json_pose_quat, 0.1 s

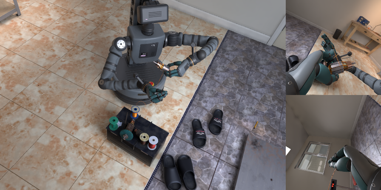R 535 -52 594, 49 64 59, 84 -52 -13, 0, tips 16 44 125, 25 49 125, 7 47 126, -10 43 56, -22 42 51. L 354 28 578, -45 -77 -46, -88 48 5, 34, tips 13 -22 124, 23 -72 125, 6 -70 125, -10 -43 56, -22 -42 51. Camera 1254 -508 1595, -57 26 -78, 29 95 11
{"right": {"position": [0.535, -0.052, 0.594], "rotation": [0.460, -0.420, -0.169, -0.764], "gripper": 0.000, "thumb": [0.016, 0.044, 0.125], "index": [0.025, 0.049, 0.125], "middle": [0.007, 0.047, 0.126], "ring": [-0.010, 0.043, 0.056], "little": [-0.022, 0.042, 0.051]}, "left": {"position": [0.354, 0.028, 0.578], "rotation": [0.459, 0.445, -0.728, 0.248], "gripper": 0.034, "thumb": [0.013, -0.022, 0.124], "index": [0.023, -0.072, 0.125], "middle": [0.006, -0.070, 0.125], "ring": [-0.010, -0.043, 0.056], "little": [-0.022, -0.042, 0.051]}}

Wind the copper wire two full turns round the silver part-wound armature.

{"right": {"position": [0.540, -0.061, 0.592], "rotation": [0.465, -0.414, -0.103, -0.776], "thumb": [0.016, 0.057, 0.121], "index": [0.022, 0.042, 0.122], "middle": [0.006, 0.042, 0.123], "ring": [-0.010, 0.042, 0.056], "little": [-0.022, 0.041, 0.051]}, "left": {"position": [0.366, 0.028, 0.599], "rotation": [0.494, 0.444, -0.683, 0.303], "gripper": 0.020, "thumb": [0.015, -0.056, 0.112], "index": [0.021, -0.054, 0.120], "middle": [0.006, -0.053, 0.119], "ring": [-0.011, -0.043, 0.056], "little": [-0.021, -0.041, 0.052]}}
